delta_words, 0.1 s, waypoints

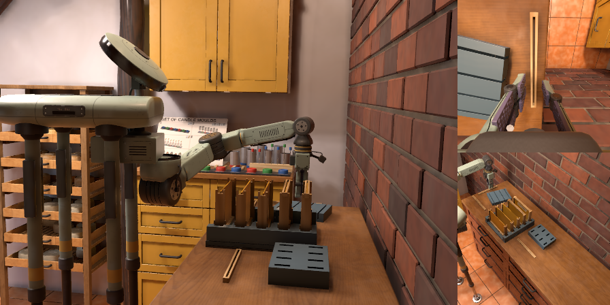R 278 358 1760, 0 100 0, 17 0 99, 30. Base. Camera 411, 0 12 99, 100 -2 0

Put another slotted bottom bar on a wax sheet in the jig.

R right 1 down 30 ccw 1 B500500500
